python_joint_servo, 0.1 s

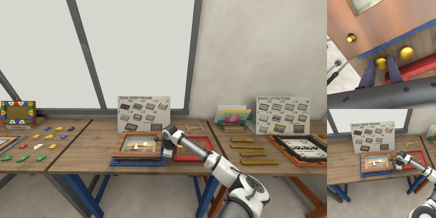R joints 59 74 -88 109 76 -97 -27, 708 -27 3, -1 0 -100, 97 -23 -1, 26. Torso joints 675. Base. Camera 260 1 629, 86 1 -51, 1 -100 0
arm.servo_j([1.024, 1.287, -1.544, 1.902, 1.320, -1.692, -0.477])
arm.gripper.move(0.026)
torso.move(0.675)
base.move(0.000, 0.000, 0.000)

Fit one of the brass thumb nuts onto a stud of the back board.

arm.servo_j([1.020, 1.311, -1.509, 1.913, 1.354, -1.719, -0.494])
arm.gripper.move(0.021)
